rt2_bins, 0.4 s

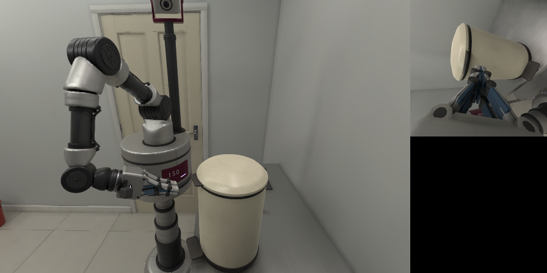R 359 -148 1242, 38 84 -38, -16 -35 -92, 0. Camera 797 -403 1614, -68 63 -37, 68 73 -1

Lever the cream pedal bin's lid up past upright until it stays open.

0 141 155 112 134 125 127 254
